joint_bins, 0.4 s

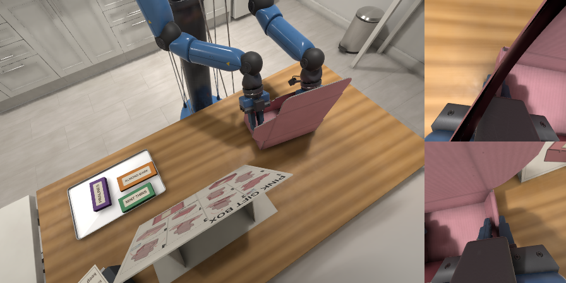R joints -31 6 89 -20 -74 43, 519 -35 70, 48 -9 -87, -17 -99 1, 19. L joints -1 6 81 4 -59 -9, 572 189 24, 47 -7 -88, -16 -99 -1, 13. Torso joints 785. Base. Camera 812 -344 692, -45 19 -87, 49 87 -6

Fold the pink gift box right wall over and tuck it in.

129 126 129 128 130 127 72 128 127 130 127 128 130 12 128 128 128 128
